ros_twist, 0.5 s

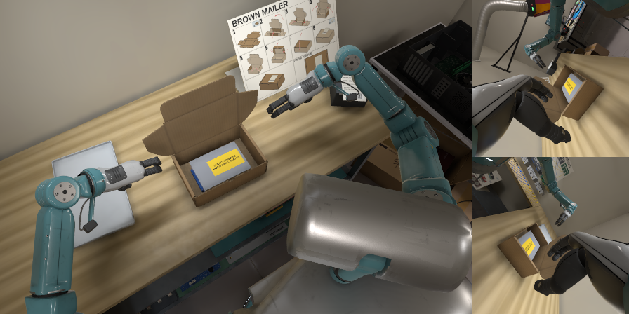R 544 -219 180, 33 28 -90, -5 96 28, 58, tips 15 10 124, 21 83 125, 4 83 125. L 557 213 179, 31 -30 -90, 10 95 -28, 75, tips 15 2 124, 21 -88 125, 5 -87 125. Base. Camera 119 184 913, 43 -24 -87, -51 -86 -1

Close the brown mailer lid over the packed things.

right_twist: {linear: {x: 0.090, y: 0.005, z: 0.033}, angular: {x: 0.13, y: -0.37, z: 0.55}}
right_gripper: {position: 0.059}
right_thumb: {thumb_x: 0.000, thumb_y: 0.000, thumb_z: 0.000}
right_index: {index_x: 0.000, index_y: 0.000, index_z: 0.000}
right_middle: {middle_x: 0.000, middle_y: 0.000, middle_z: 0.000}
left_twist: {linear: {x: 0.086, y: -0.008, z: 0.034}, angular: {x: -0.14, y: -0.35, z: -0.56}}
left_gripper: {position: 0.060}
left_thumb: {thumb_x: 0.000, thumb_y: -0.015, thumb_z: 0.000}
left_index: {index_x: 0.000, index_y: 0.004, index_z: 0.000}
left_middle: {middle_x: 0.000, middle_y: 0.008, middle_z: 0.000}
cmd_vel: {linear: {x: 0.000, y: 0.000}, angular: {z: 0.000}}
